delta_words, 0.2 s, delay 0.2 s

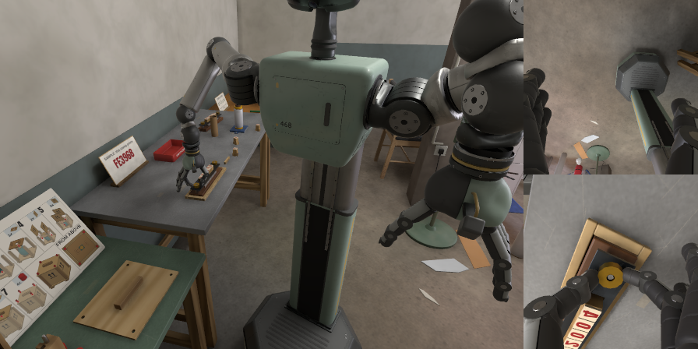R -290 692 1121, -1 100 1, -95 -1 -30, 22, tips 0 -21 145, 23 78 145, 0 19 146, -23 77 145. L 261 325 321, 0 100 -1, -84 0 54, 126, tips 0 76 145, 23 -74 147, 0 -74 147, -23 -74 147. Base. Camera 757, 0 50 87, 100 0 0

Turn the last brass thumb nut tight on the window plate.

R right 0 cw 43 close 15t500516494i500499500m500479491r500500500 L right 0 B500500500
